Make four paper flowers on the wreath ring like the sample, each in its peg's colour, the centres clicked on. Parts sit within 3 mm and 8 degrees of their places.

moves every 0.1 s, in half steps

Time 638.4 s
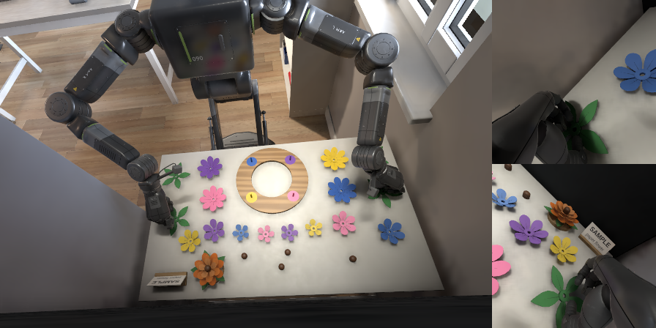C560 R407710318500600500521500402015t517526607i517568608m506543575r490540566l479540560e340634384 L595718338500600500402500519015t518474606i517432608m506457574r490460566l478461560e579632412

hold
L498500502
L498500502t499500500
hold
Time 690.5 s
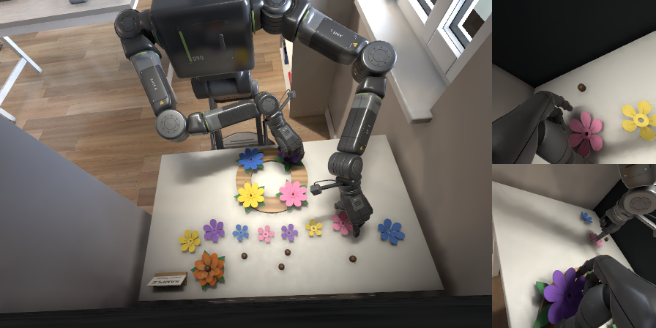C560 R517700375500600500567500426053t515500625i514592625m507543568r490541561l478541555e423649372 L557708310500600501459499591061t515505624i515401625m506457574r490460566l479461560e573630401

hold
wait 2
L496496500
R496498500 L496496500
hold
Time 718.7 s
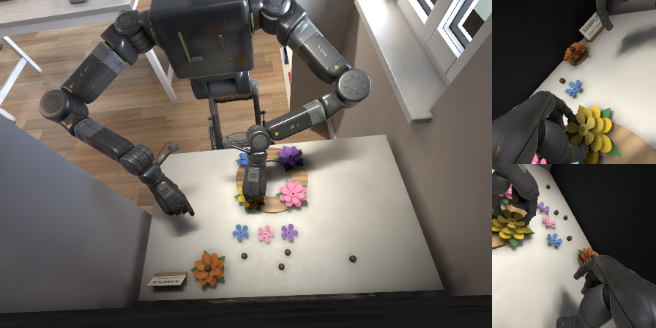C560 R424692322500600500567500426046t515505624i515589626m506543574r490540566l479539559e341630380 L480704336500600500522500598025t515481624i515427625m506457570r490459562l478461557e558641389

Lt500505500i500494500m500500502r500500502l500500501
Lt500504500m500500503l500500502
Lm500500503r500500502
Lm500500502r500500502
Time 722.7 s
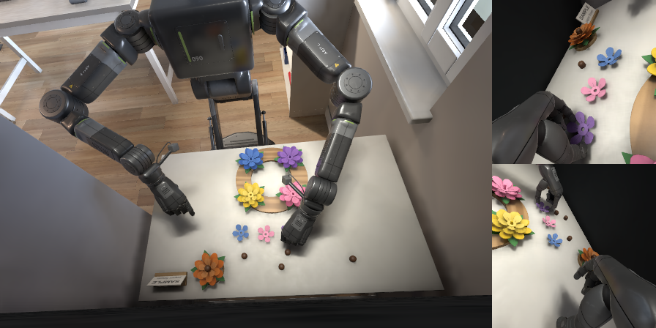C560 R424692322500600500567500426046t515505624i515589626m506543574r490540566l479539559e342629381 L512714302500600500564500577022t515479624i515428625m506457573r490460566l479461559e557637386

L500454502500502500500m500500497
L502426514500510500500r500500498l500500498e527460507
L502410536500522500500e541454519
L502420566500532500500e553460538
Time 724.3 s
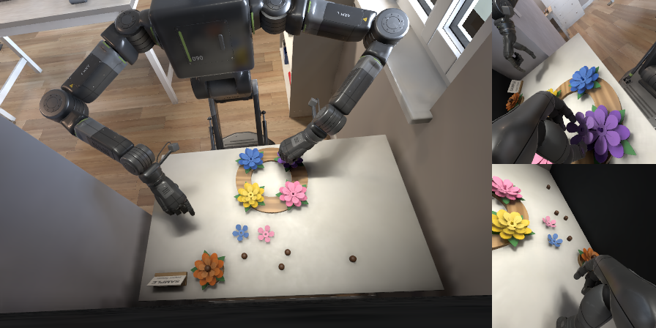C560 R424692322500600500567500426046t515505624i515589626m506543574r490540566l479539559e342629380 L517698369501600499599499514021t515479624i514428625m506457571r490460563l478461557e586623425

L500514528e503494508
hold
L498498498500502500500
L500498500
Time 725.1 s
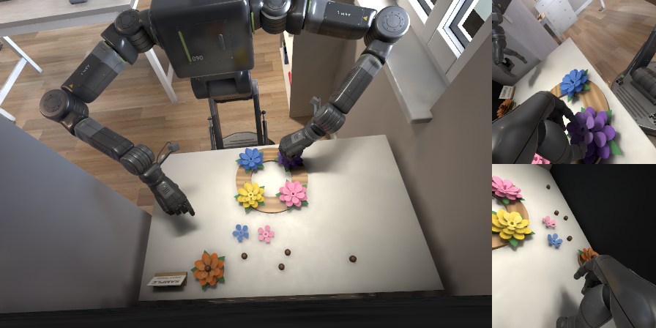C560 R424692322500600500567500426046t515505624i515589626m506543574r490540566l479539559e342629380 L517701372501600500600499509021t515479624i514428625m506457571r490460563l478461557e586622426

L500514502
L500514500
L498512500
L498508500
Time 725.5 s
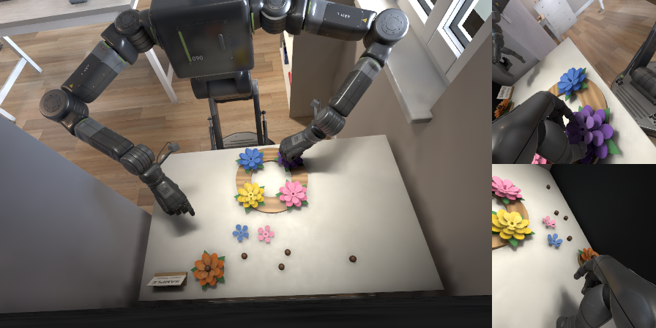C560 R424692322500600500567500426046t515505624i515589626m506543574r490540566l479539559e342629380 L517704372500600500600500508021t515479624i514428625m506457571r490460563l478461557e586624426

hold
hold
hold
Lt500497500i501503500m500500499
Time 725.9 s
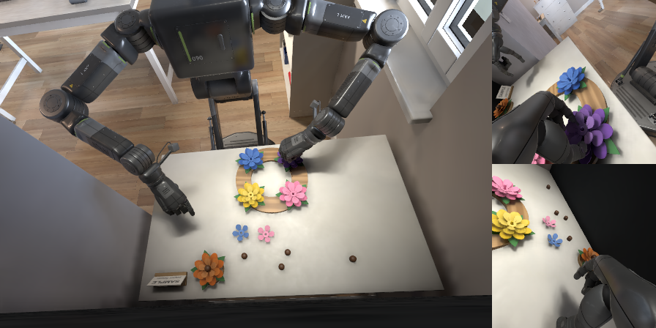C560 R424692322500600500567500426046t515505624i515589626m506543574r490540566l479539559e342629380 L517704372500600500600500508021t515479624i514428625m506457571r490460563l478461557e586624425

Lt500499500i500501500
Lt500501500i500499500m500500501
Lt500502500i500499500m500500501
Lt500502500i500498500
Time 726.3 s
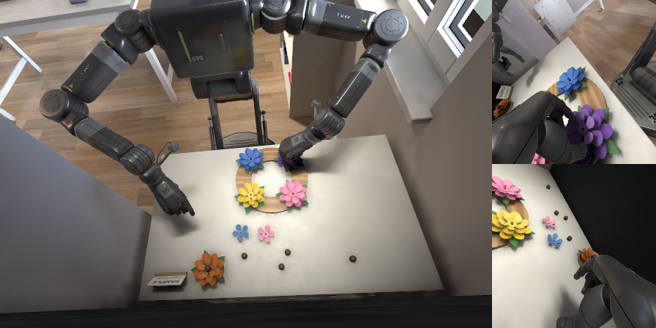C560 R424692322500600500567500426046t515505624i515589626m506543574r490540566l479539559e342629380 L517704372500600500600500508023t515480624i514427626m506457571r490460563l478461557e586624425

Lt500503500i500498500
Lt500505500i500494500r500500501
Lm500500502r500500502l500500502
Lm500500503
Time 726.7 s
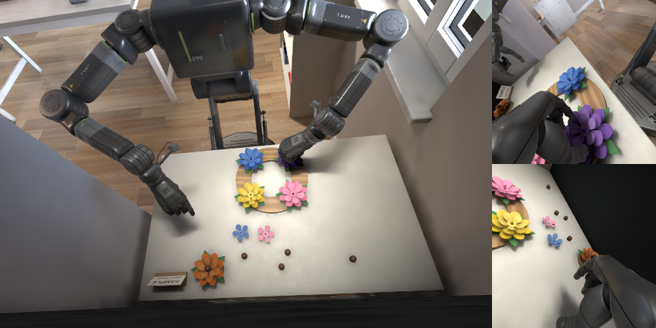C560 R424692322500600500567500426046t515505624i515589626m506543574r490540566l479539559e342629380 L517704372500600500600500508030t515484624i515422626m506457571r490460563l478461557e586624425

Lr500500502
L498494500l501500501
L498474496500498500500r500500501l501500501
L494454485500494500500r500500501
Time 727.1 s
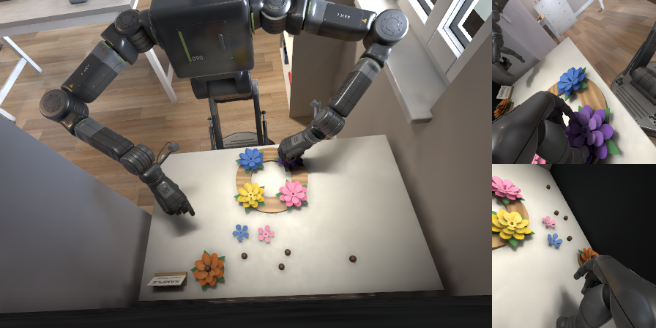C560 R424692322500600500567500426046t515505624i515589626m506543574r490540566l479539559e342629380 L517703372500600500600500509032t515485624i515421626m506457574r490460565l479461559e586623426

L481458448500482500500
L467476413500472500500
L458492388500464500500m500500501e470518419
L457496382500462500500
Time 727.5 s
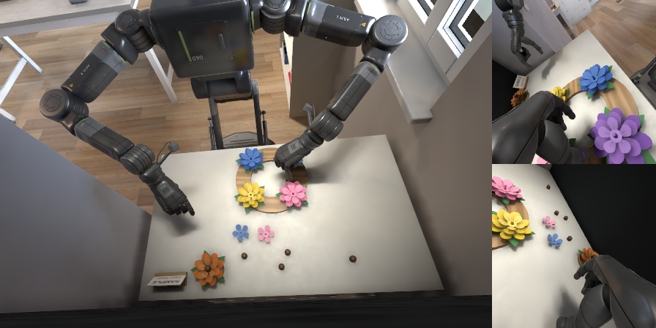C560 R424692323500600500567500426046t515505624i515589626m506543574r490540566l479539559e342629380 L512697358500600501597500525032t515485624i515421626m506457574r490460566l479461559e583625417

L459498382498462498500
L459498384498462498500
L459498384498464500500
L458498386498464500500e444508420
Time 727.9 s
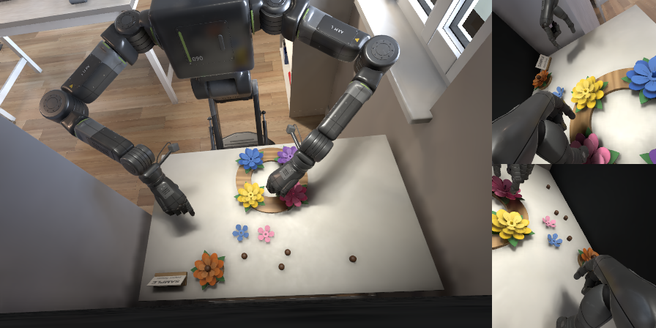C560 R424692322500600500567500426046t515505624i515589626m506543574r490540566l479539559e342629380 L504697335500600501588500548032t515485624i515421626m506457575r490460566l479461559e574628401

L458498386498462500500
L459500384498462498500
L460512386500462498500
L462526394498464498500
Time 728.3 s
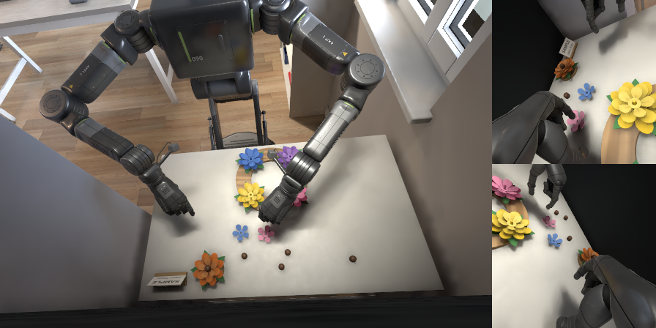C560 R424692322500600500567500426046t515505624i515589626m506543574r490540566l479539559e342629380 L496698313500600501573499568032t515485624i515421626m506457575r490460566l479461559e561630387

L472544421498468500500
L484554452498474500500
L493540479498484498500e472514485
hold
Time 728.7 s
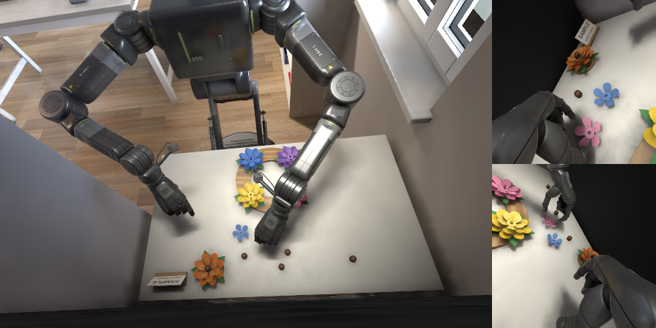C560 R424692322500600500567500426046t515505624i515589626m506543574r490540566l479539559e341630381 L492707301500600501560499580032t515485624i515421626m506457575r490460566l479461559e550635380

hold
hold
hold
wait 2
L502500504
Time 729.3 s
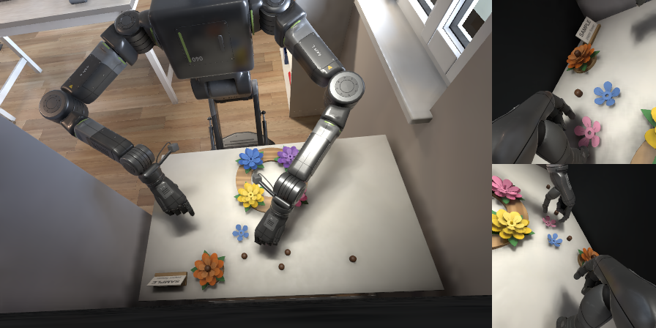C560 R424692322500600500567500426046t515505624i515589626m506543574r490540566l479539559e341630381 L492707301501600500560499580032t515485624i515421626m506457575r490460566l479461559e550634379

hold
hold
hold
L500514502500498502500
L500528502
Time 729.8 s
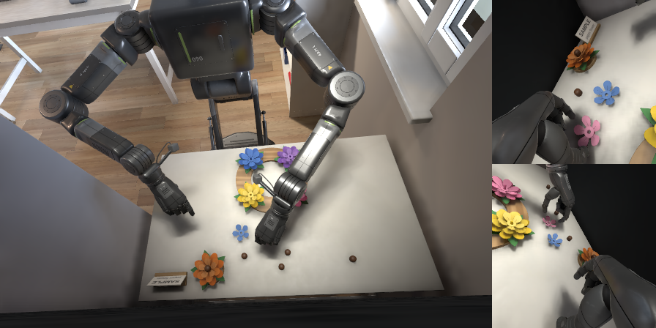C560 R424692322500600500567500426046t515505624i515589626m506543574r490540566l479539559e341630380 L492708301500600500560500580032t515485624i515421626m506457575r490460566l479461559e550635380

L500534502
L500524500
L500514502
hold
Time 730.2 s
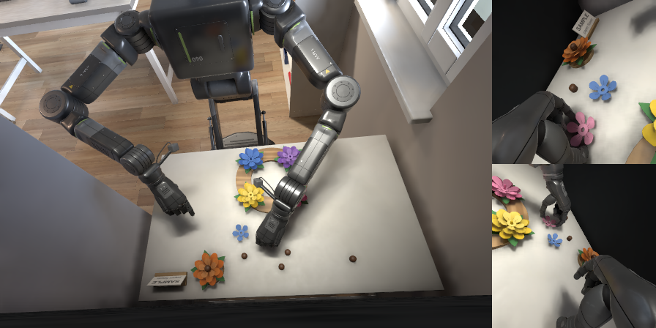C560 R424692322500600500567500426046t515505624i515589626m506543574r490540566l479539559e341630380 L492714301500600500559500580032t515485624i515421626m506457575r490460566l479461559e549638380

L500498502
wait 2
Lt500495500i500505500
hold
Li500506500
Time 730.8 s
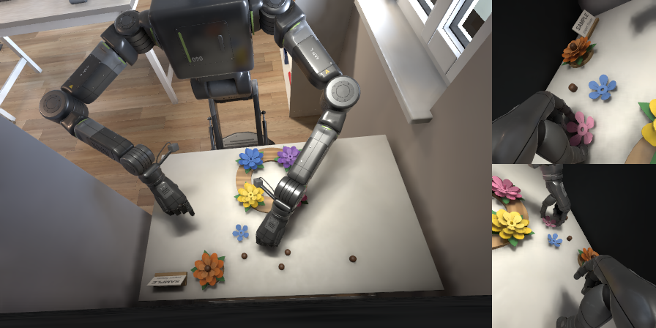C560 R424692322500600500567500426046t515505624i515589626m506543574r490540566l479539559e341630380 L492714301500600500559500581026t515482624i515425626m506457575r490460566l479461559e549638380

Lt500496500i500506500
Lt500496500i500506500
hold
Lt501499500i501504499m500500499
Lt501498500i501504499m500500498r500500498l500500499
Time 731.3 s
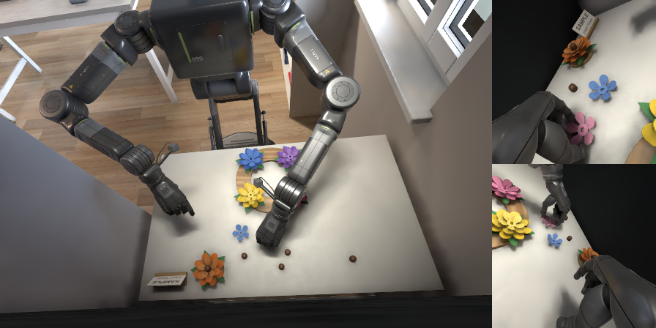C560 R424692322500600500567500426046t515505624i515589626m506543574r490540566l479539559e341630380 L492714301500600500559500581022t515480624i515428626m507457574r490460566l479461559e549638380

L500484502t501496499i501505499m500500497r500500497l500500498
L500460502t500495499m500500497
L509434511500492500500r500499498l500500498
L522418530500484500500
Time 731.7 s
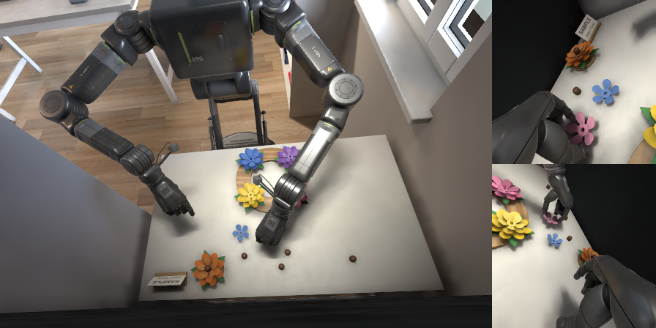C560 R424692322500600500567500426046t515505624i515589626m506543574r490540566l479539559e341630380 L493708301500600500558500581022t515480624i515429625m507457571r490460563l479461557e551635380

L537424552500476500500
L553446572500474500500e575464553
L563472587500472500500
L568488592502472500500
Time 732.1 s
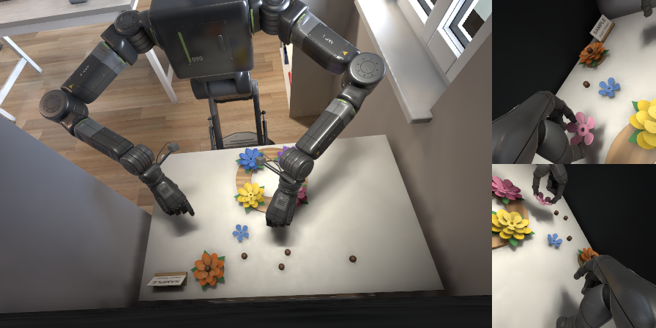C560 R424692322500600500567500426046t515505624i515589626m506543574r490540566l479539559e341630381 L502697313500600500544500590022t515479624i515429625m507457571r490459563l479461557e565628390

L568498592502472500500
L568502590502474500500
L559510581502476500500
L546520565502480500500
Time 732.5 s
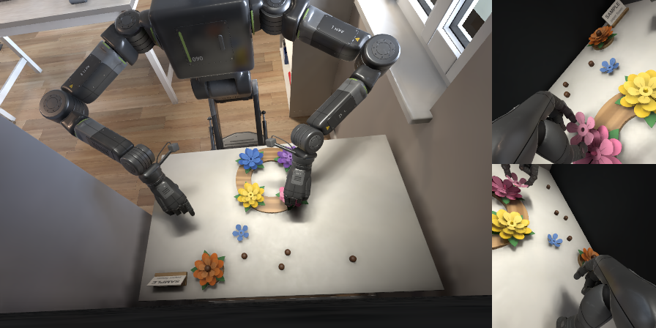C560 R424692322500600500567500426046t515505624i515589626m506543574r490540566l479539559e342630380 L515697330500600500527500596021t515479624i515429625m507457571r490459563l479461557e577628406

L530522543500486500500
L513514521
hold
hold
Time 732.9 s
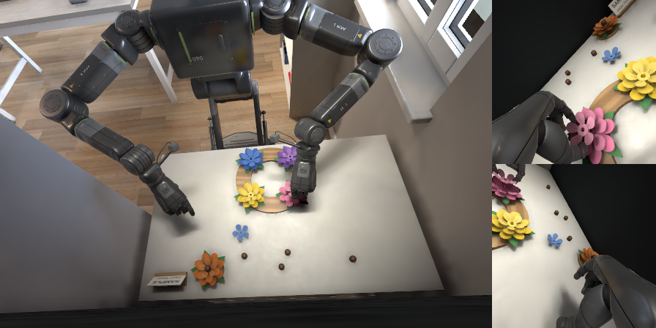C560 R424692322500600500567500426046t515505624i515589626m506543574r490540566l479539559e342630380 L518701336500600500521500598021t515479624i515429625m507457571r490459563l479461557e579628411

hold
hold
L500498502
L500502502
L500508500
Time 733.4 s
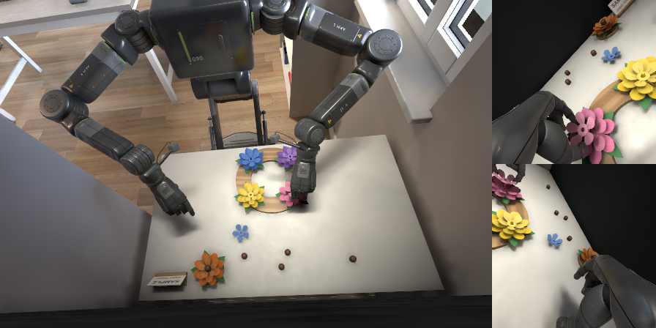C560 R424692322500600500567500426046t515505624i515589626m506543574r490540566l479539559e342630380 L519701336500600500521500598021t515479624i515429625m507457571r490459563l479461557e579629411

L498512500
L498514500
L500512502
L500508502
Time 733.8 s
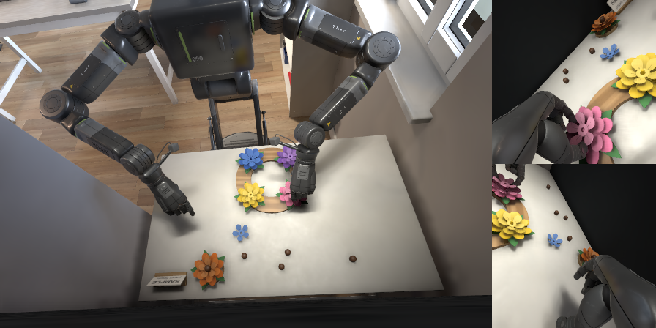C560 R424692322500600500567500426046t515505624i515589626m506543574r490540566l479539559e342630380 L518704336500600500521500598021t515479624i515429625m507457571r490459563l479461557e579630410

L500504502
hold
hold
hold
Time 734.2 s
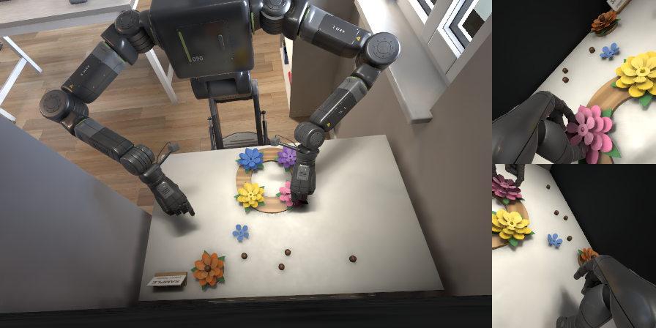C560 R424692322500600500567500426046t515505624i515589626m506543574r490540566l479539559e342630380 L519704336500600500521500598021t515479624i515429625m507457571r490459563l479461557e579630410

hold
hold
L498496502
hold
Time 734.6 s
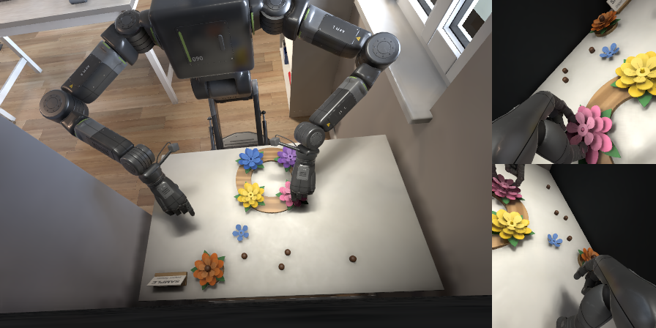C560 R424692322500600500567500426046t515505624i515589626m506543574r490540566l479539559e342630380 L518704336500600500521500598021t515479624i515429625m507457571r490459563l479461557e579630410

hold
L498498500
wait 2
Rt500505500i500496500 Lt500498500i500502500m500500499
Rt500509500i500491500 Lt499500500i500501500m500501500
Rt500503500i500498500m500500499r500500499 Lt500501500i500499500m500500501
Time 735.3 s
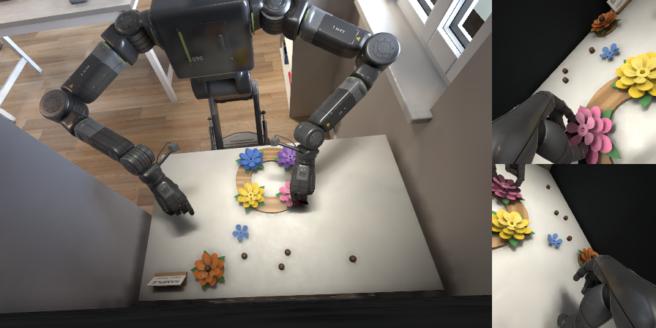C560 R424692322500600500567500426038t515510625i515583626m506543574r490540566l479539559e342630380 L518704335500600500521500598022t515480624i515429626m507457570r490459563l479461557e579630410

Ri500500499m500500501r500501500 Lt500502500i500498500m500500501
Rt500503500i500497500 Lt500502500i500497500
Rt500503500m500500501 Lt500503500i500497500
Rt500504500 Lt500506500i500494500m500500501r500500501l500500501
